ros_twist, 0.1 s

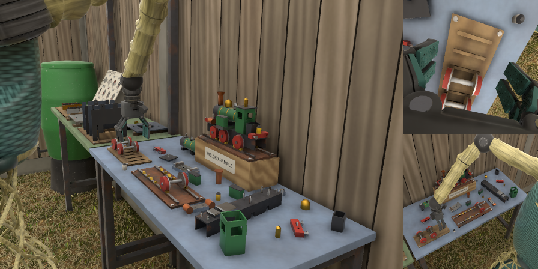R 664 239 99, -1 0 -100, -96 28 0, 98. Base. Camera -166 -903 484, 71 65 -26, 68 -73 2

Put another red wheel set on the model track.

twist: {linear: {x: 0.052, y: 0.176, z: -0.022}, angular: {x: 0.00, y: 0.00, z: 0.00}}
gripper: {position: 0.098}
cmd_vel: {linear: {x: 0.000, y: 0.000}, angular: {z: 0.00}}
